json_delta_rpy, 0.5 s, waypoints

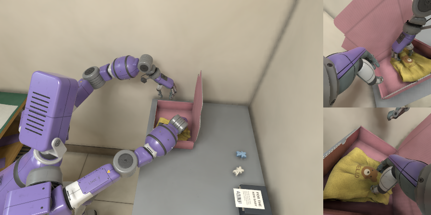R 697 129 24, -1 0 -100, 53 85 -1, 45, tips 15 19 124, 21 79 125, 4 79 124, -13 79 122. L 670 273 163, 0 0 -100, -93 36 0, 34, tips 15 -23 124, 21 -71 126, 4 -71 125, -13 -71 121. Base. Camera 416 -528 1002, 19 64 -74, 96 -27 1

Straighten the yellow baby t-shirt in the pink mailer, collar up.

{"right": {"position": {"x": 0.0, "y": 0.3, "z": 18.4}, "rotation": {"roll": 0.2, "pitch": -0.5, "yaw": -0.8}, "grip": 0.44, "thumb": {"thumb_x": -0.1, "thumb_y": -1.1, "thumb_z": 0.0}, "index": {"index_x": 0.0, "index_y": -1.8, "index_z": 0.2}, "middle": {"middle_x": 0.0, "middle_y": -4.9, "middle_z": 1.0}, "ring": {"ring_x": 0.0, "ring_y": -7.8, "ring_z": -0.5}}, "left": {"position": {"x": 0.3, "y": 0.1, "z": -0.1}, "thumb": {"thumb_x": 0.3, "thumb_y": 0.4, "thumb_z": 0.2}, "index": {"index_x": 0.0, "index_y": 0.1, "index_z": 0.0}, "middle": {"middle_x": 0.0, "middle_y": 0.1, "middle_z": 0.0}, "ring": {"ring_x": 0.0, "ring_y": 0.1, "ring_z": 0.0}}, "base": {"forward": 0.1, "left": -0.1, "turn_left": 0.0}}
